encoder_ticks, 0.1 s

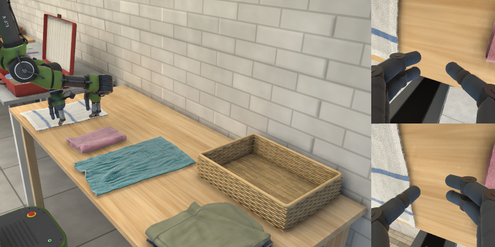R joints 8 2 74 62 -93 74, 445 -118 95, -3 40 -92, 3 -92 -40, 33, tips 0 -26 145, 12 24 147, -12 24 147. L joints -61 3 83 9 -68 149, 281 -118 95, 3 34 -94, 1 -94 -34, 32, tips 0 25 145, 12 -24 146, -12 -24 147. Torso joints 820. Base. Camera -265 -1692 777, 59 70 -41, 77 -64 2
2140,2073,2894,2751,989,2892,33,0,-26,145,12,24,147,-12,24,147,1352,2087,2989,2145,1278,3744,32,0,25,145,12,-24,146,-12,-24,147,820,0,0,2048

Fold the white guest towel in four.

2143,2074,2891,2751,986,2889,33,0,-25,145,12,24,146,-12,24,146,1350,2091,2983,2144,1278,3746,32,0,25,145,12,-24,146,-12,-24,147,820,-4,28,2049
